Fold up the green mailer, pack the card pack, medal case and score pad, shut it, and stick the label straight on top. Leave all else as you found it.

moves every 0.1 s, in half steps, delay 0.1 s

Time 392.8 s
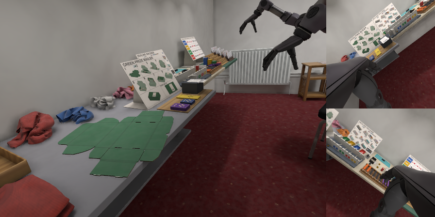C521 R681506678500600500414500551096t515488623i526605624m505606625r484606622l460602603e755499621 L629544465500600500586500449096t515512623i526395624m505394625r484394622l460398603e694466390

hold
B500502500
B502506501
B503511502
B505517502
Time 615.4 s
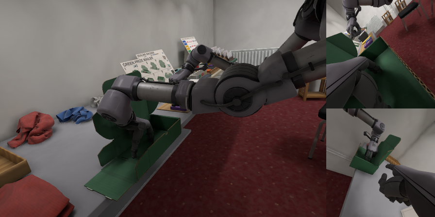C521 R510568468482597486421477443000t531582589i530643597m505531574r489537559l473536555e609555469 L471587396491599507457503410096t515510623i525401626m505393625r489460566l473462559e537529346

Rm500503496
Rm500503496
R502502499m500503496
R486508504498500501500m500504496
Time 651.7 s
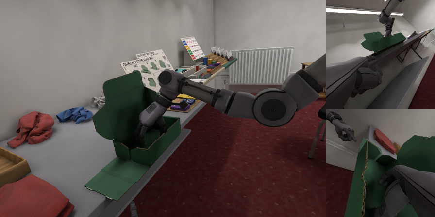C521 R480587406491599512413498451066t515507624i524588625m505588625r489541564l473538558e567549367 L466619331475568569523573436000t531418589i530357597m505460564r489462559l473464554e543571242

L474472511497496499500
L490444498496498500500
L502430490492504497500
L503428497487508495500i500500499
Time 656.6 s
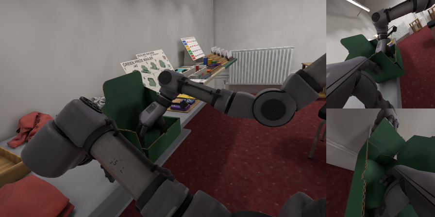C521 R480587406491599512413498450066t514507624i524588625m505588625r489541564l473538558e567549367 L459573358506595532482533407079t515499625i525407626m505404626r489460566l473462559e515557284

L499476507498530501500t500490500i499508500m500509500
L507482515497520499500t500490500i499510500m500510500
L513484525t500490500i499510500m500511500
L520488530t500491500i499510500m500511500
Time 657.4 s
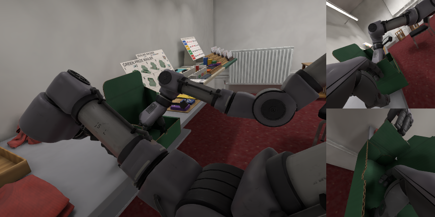C521 R480587406491599512413498450066t515507624i524588625m505588625r489541564l473538558e567549367 L462565367511595529465531412039t515479624i523424625m505426624r489460565l473462559e513550296

L521510532t503467487i498519496m500516495r500500497
L522516534t498519505i501492502m500491504r500500503l500500502
L521516532t497530510i501487504m500483507
L515510519m500479508r500500503
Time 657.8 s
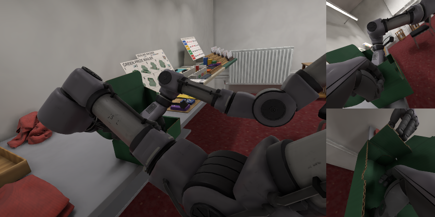C521 R480587406491599512413498450066t514507624i524588625m505588625r489541564l473538558e567549367 L466567374511595529465531412008t516460620i522437623m505437622r489460564l473463558e516550301

Li501491502m500486503
Li501493501
hold
Li500497500m500496501
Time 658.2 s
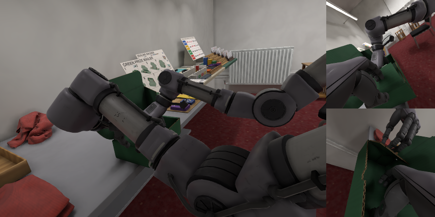C521 R480587406491599512413498450066t514506624i524587625m505588625r489541564l473538558e567549367 L467567376511595529465531412040t515479624i523426626m505422626r489460566l473462559e517550302

Lm500498500
Li500499500m500500501
L504510500502500499500t500497500i500503500m500504499
L505524502505500498500t500496500i500505500m500507499
L505534502t500496500m500507499
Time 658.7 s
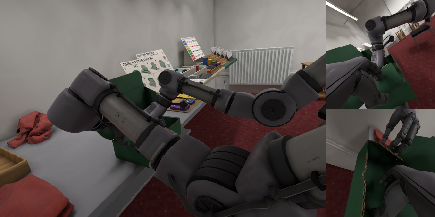C521 R480587406491599512413498450066t515507624i524587625m505588625r489541564l473538558e567549367 L467568377512595530465532412037t515478624i523426625m505424626r489460566l473462559e517550301

L505532502t500497500i500505500m500506499
L506526504495500502500i500503500m500502500
L505524502489500505500t501488497i500506498m500507498r500500498l500500498
L505522502485500507500t502477493i499511497m500512496r500500497
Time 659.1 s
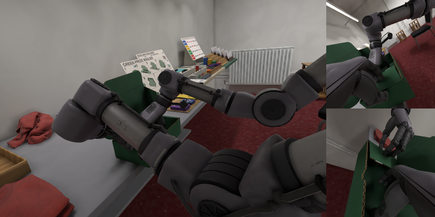C521 R480587406491599512413498450066t515507624i524588625m505588625r489541564l473538558e567549367 L468574378511595528465530412027t515473624i522432625m505430625r489460566l473462559e518550302

L504522500483500506500t502483495i499508498m500509497r500500497l500500497
L504520500481500506500t501491498i500502500m500506498r500500497
L505522502479500507500t501495499m500505499r500500497l500500498
L505522502477498508500r500500497l500500498
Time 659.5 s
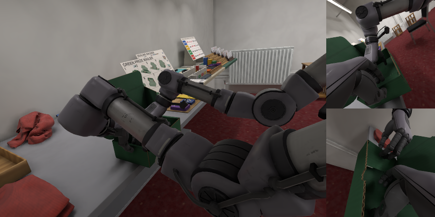C521 R479587406491599512413498450066t514506624i524587625m505588625r489541564l473538558e567549367 L467576377507598518463519409017t515467622i522437624m505433624r489460562l473462556e519548307

L504518498477498508500t501493499i500503500m500504500r500500497l500500498
L503516497475500509500t500495499i500502500m500503500r500499497l500499498
L503516497475500509500t500498500i500500501m500502500l500499498
L503514497481500506500t500502501i500498500m500500501r500499498l500499498
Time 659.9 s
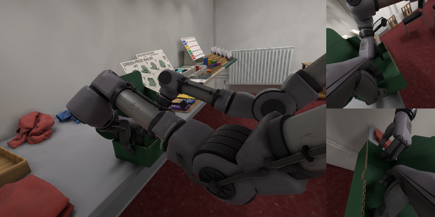C521 R480587406491599512413498450066t515506624i524587625m505588625r489541564l473538558e567549367 L467578377501600502463502407014t515466622i522437624m505435624r488459558l473462554e521544313

L502512495489500505500t500503501i500498500m500500501r500499499l500499499
Lt500503501m500500501r500499501l500499500
Li500499501r500500503l500500502
Lt500505501i500498501m500499500r500501506l500501505
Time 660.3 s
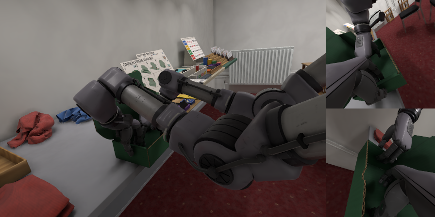C521 R480587406491599512413498450066t515507624i524588625m505588625r489541564l473538558e567549367 L467579377498600496463495407020t515469624i522435624m505433625r488458558l472461553e522543314

Lt500499501i500497501r500502508l500502507
Lt500496500i500498500
Lt500495500
Lt500495500m500500501
